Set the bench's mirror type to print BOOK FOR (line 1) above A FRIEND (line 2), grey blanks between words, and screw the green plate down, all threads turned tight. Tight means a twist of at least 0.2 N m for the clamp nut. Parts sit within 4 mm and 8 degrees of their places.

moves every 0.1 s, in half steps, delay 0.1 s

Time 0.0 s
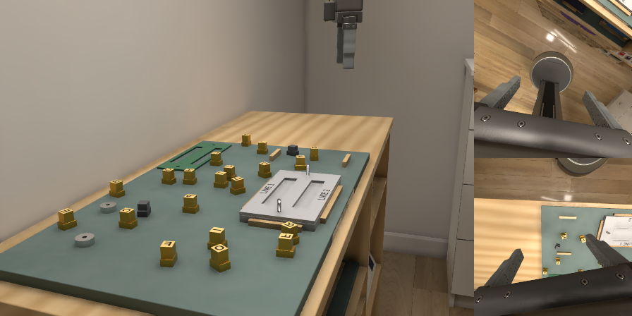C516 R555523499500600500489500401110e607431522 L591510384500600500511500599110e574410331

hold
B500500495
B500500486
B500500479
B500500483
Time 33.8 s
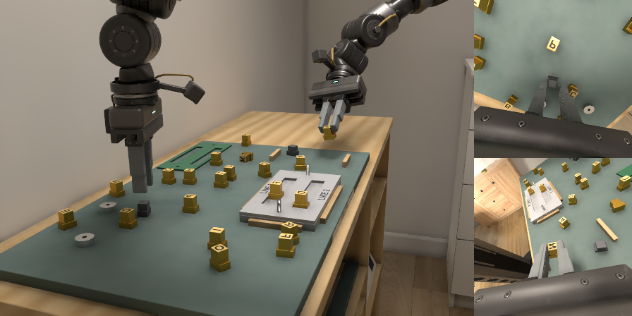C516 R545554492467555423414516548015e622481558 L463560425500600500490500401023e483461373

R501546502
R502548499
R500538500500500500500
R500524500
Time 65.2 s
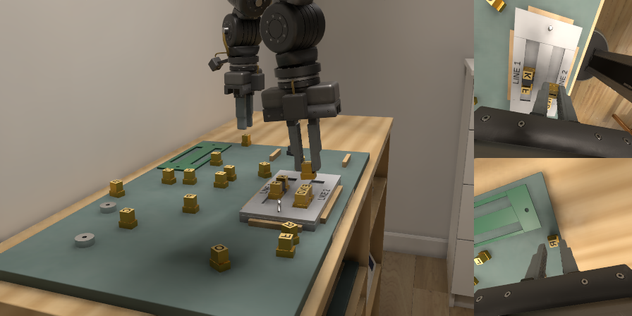C516 R504560526500600499543501590023e561464528 L527557432512599495592488463015e490458390

R500502500 L500502500
R500510500 L502512499
R499516498 L502522499498500501500
R499516498 L500524497
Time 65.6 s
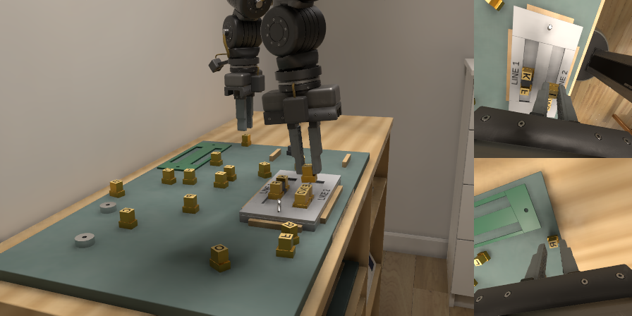C516 R504561526500600499544501590023e561465528 L528558432512599495592487463015e490459390

R502516499 L500522497
R502514499501500502500 L500518497
R499512498 L499512498
R499510498 L497506500
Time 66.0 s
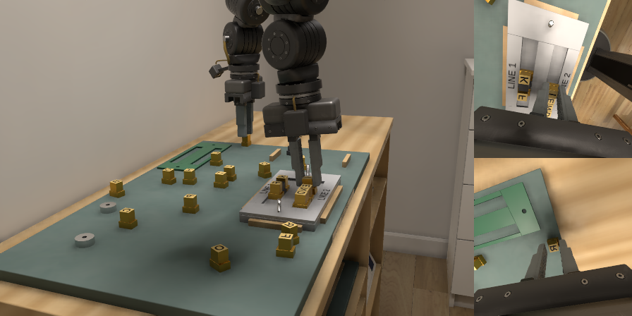C516 R504565526499600500544500590023e560468528 L528563432511599495592488463015e490463391

R500510500502500499500 L496502501501500502500
R500508500 L497504500503500508500
R500506500 L500504497505500514500
R500506500 L500504497505500514500
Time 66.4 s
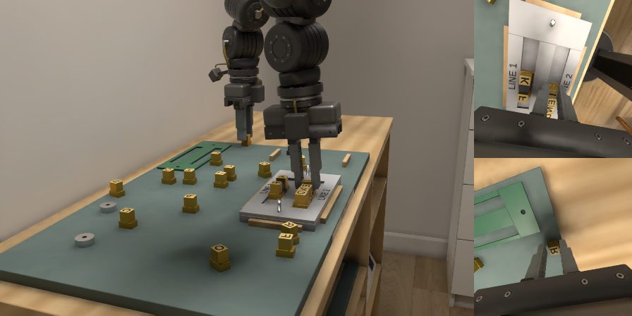C516 R504567526500600501543500590023e559469527 L527564431507600496592492463015e490463392

L502502499506500511500
R500502500 L502500499503500508500
R500500500500500500477 L502500499501500504510
L502500499501500502508
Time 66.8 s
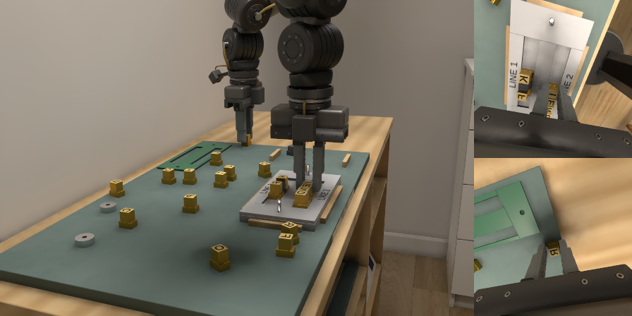C516 R504568526500600500543500590023e559469527 L527564431500600500593500463015e492462394

hold
L500500500500500500500
R500494500 L499496498
R500466500 L499474498
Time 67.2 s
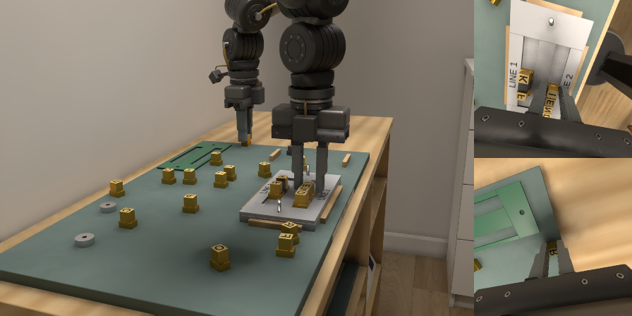C516 R504567526500600500543500590015e559469527 L527564431500600500593500463023e492462394

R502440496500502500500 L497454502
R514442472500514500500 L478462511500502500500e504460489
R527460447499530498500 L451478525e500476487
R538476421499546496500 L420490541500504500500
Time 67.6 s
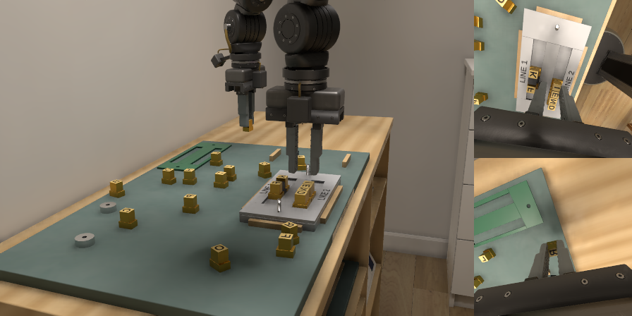C516 R506557522500600501550500586015e562463528 L524557433499600500593500462023e492456392

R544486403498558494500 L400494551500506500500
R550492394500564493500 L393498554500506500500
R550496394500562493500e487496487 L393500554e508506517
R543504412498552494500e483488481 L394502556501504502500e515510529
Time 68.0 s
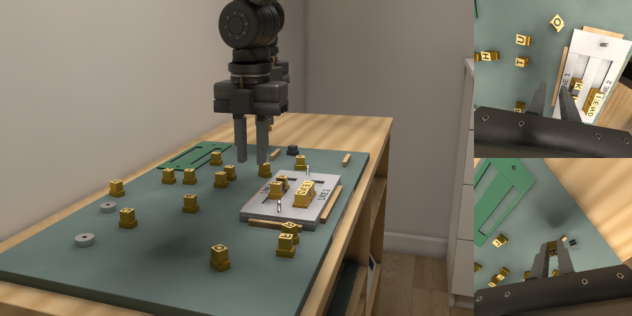C516 R516554501503600500582498557015e563462530 L503556444500600500591499459023e491456391

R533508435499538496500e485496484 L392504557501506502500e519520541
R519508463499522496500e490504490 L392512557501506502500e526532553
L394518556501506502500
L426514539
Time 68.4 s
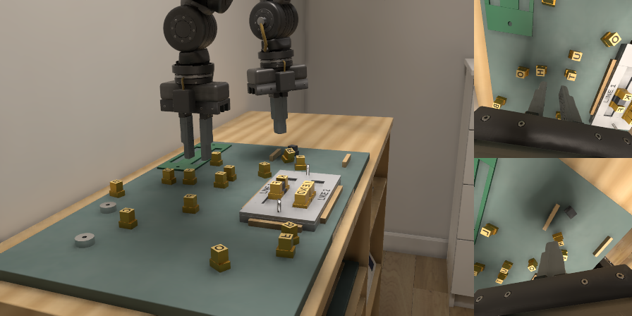C516 R521555489506600499593495536000e560461526 L477558458501600500589499455023e498463403

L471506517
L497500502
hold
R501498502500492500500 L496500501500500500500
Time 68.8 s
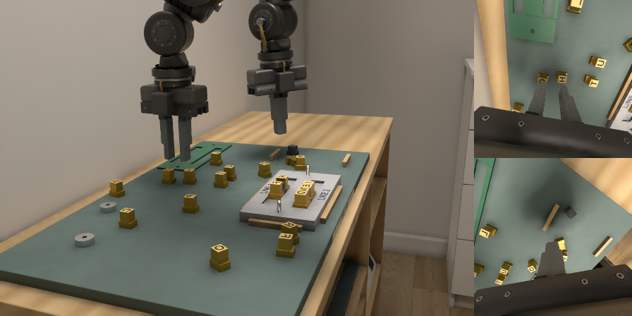C516 R521555489506600498593495536000e560461526 L473559460500600500589500454023e500466406

R503500508498474501500 L486500508
R507500512497452502523 L481502512
R511498517497430502500 L480506510498502501500e515530523
R513498517498414504500 L483506508e515530523
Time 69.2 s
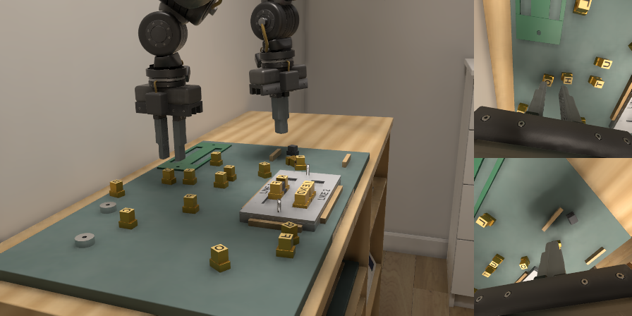C516 R523555492505600499576497565007e562460528 L469559462500600500589500454023e503470410

R513502517496410505500 L491504504e508516514
R513504520495410504500 L497500502501500502500e501504502
R513506520497410502500 L500502500e498502497
R511506522498410504500
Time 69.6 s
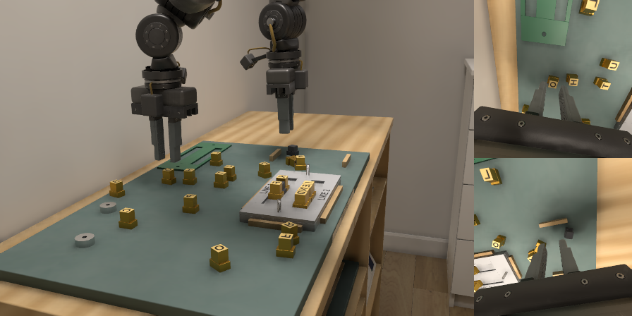C516 R525556496503600499526500597023e565458530 L468560462500600500589500454023e504472412

R513508520498410504500
R513508520500410503500e513486507
R513510520500410503500
R512512519500416503500
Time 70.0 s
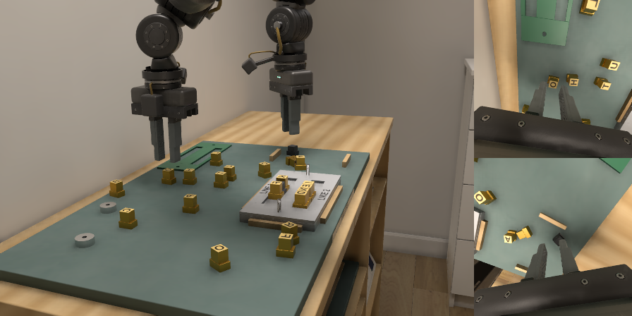C516 R528558501501600500451501587023e569455532 L468560462500600500589500453023e504472411

R511512514500432503500e514506515
R507508510501454502500e513516517
R504504505500476500500
hold
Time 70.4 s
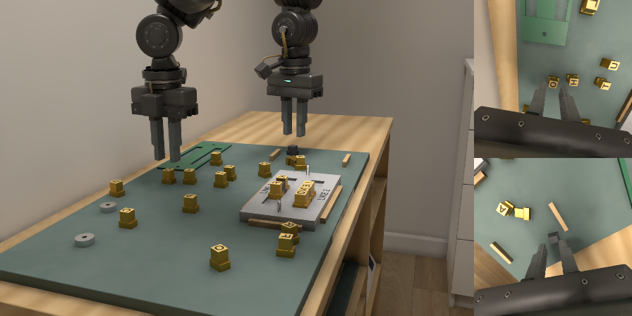C516 R530560503500600500423500564023e571458535 L468560462500600500589500453023e504472411

hold
hold
R498516501500504500500 L503516500
R498532501 L504532502
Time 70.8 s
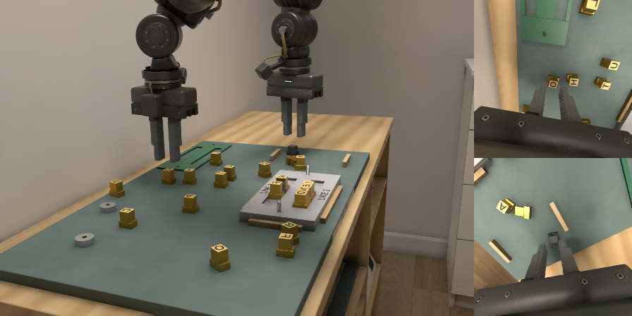C516 R530561503500600500423500564023e570459535 L468561462500600500589501454023e504473411

R498534501500502500500 L502534503
R498524501 L498526501
R502514499 L499516498
R502506499501500502477 L502506499500500500477
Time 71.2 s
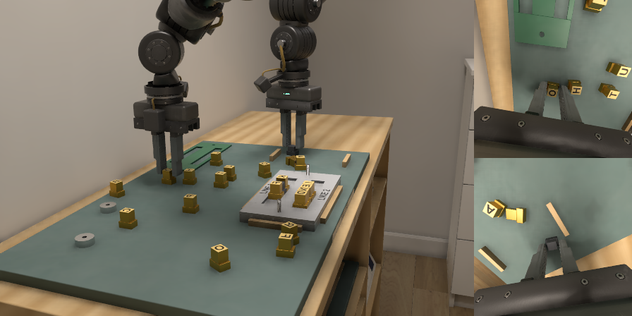C516 R530567504500600500424500565023e569463535 L468567463500600500589500454023e504477413

L502502499
R500502500
hold
R500496500 L498496501
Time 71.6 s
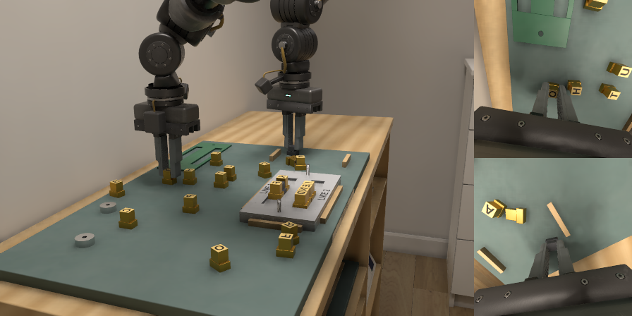C516 R530567503500600500424500565015e569463535 L469567463500600500589500454015e504478413

R500468500 L498468501
R500440497 L504440499
R503442475499496498500 L529440488500498497500
R505462454499494496500 L556460478499496496500
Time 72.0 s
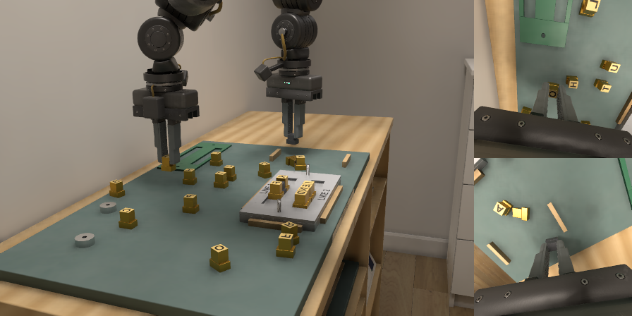C516 R529559503499600500424500565015e571458535 L469559463500600500589500454015e504473412

R502480443499492496500 L583478467498496494500e463450445
R500492447499492496500 L604488461497496492500
R501498469 L615490460496494491500
L618492460496492491500
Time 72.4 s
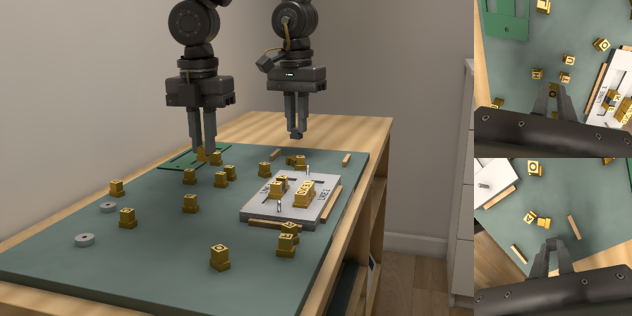C516 R530555491503600500420502560015e565455529 L492554454504600498590495457015e495461398

R503500500 L618496460496492491500
L615502460496494491500e487500480
L593508464497496492500
L569510472497496492500
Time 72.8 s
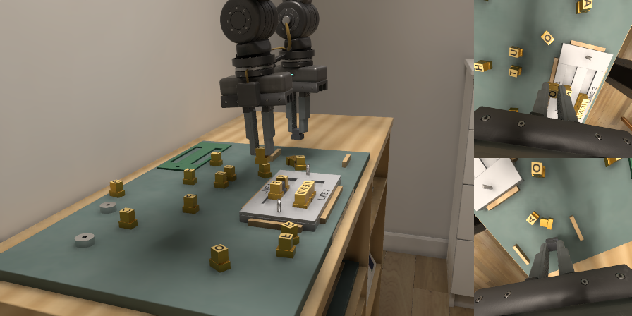C516 R530555491502600499420502560015e566455530 L515554446509600497592490462015e492462394

L539512485
L515510496
L503506500
hold
